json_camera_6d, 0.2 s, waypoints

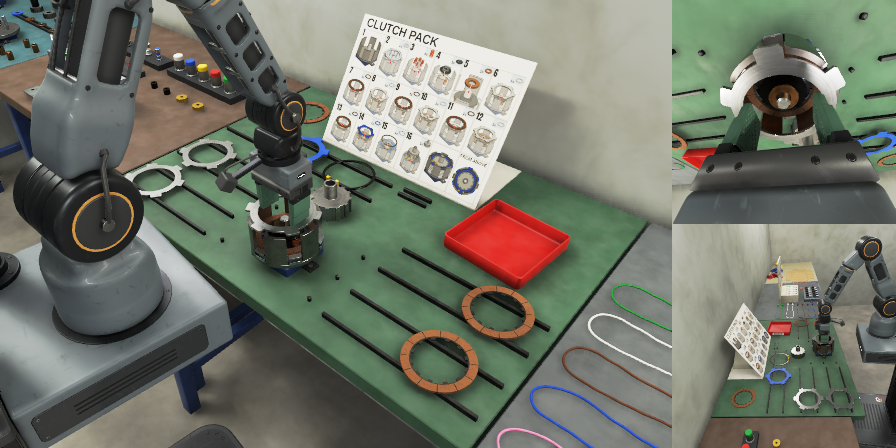R -90 -30 1002, 1 78 63, -74 -42 53, 65. Base. Camera 703, -1 -78 -62
{"arm": {"position": [-0.090, -0.030, 1.002], "rotation": [-0.674, 0.466, -0.573, -0.739, -0.416, 0.530], "gripper": 0.065}, "base": [0.000, 0.000, 0.000]}

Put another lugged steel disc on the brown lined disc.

{"arm": {"position": [-0.090, -0.028, 1.004], "rotation": [-0.674, 0.467, -0.573, -0.739, -0.417, 0.530], "gripper": 0.071}, "base": [0.000, 0.000, 0.000]}
